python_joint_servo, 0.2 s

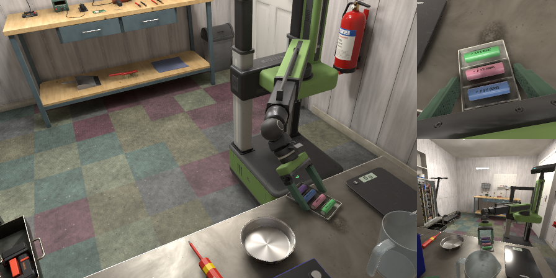R joints 44 165 40 -73 109, 704 -421 739, 65 23 -73, 34 -94 0, 92. Torso joints 426. Camera 1243 -987 1502, -76 31 -58, 42 91 -6
arm.servo_j([0.777, 0.165, 0.704, -1.267, 1.908])
arm.gripper.move(0.092)
torso.move(0.426)

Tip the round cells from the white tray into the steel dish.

arm.gripper.move(0.089)
